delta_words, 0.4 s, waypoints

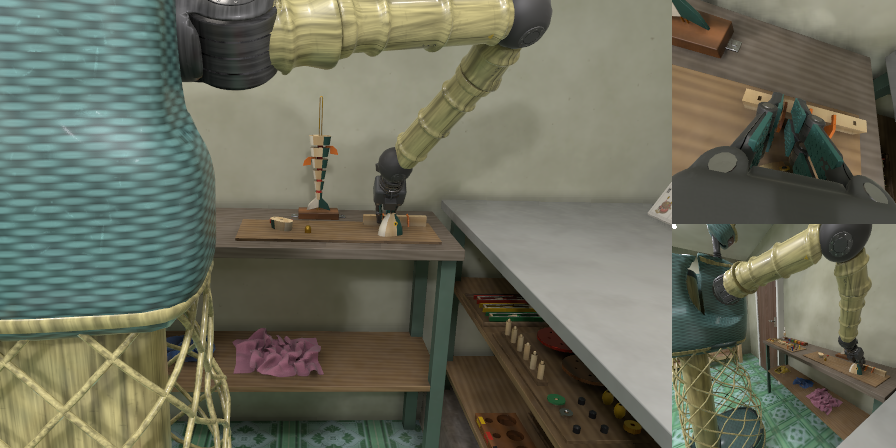R 149 413 1563, -2 72 70, 100 1 3, 14. Base. Camera 463, 1 28 96, 100 -3 0

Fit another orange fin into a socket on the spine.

R down 1 near 1 close 14 B500500500
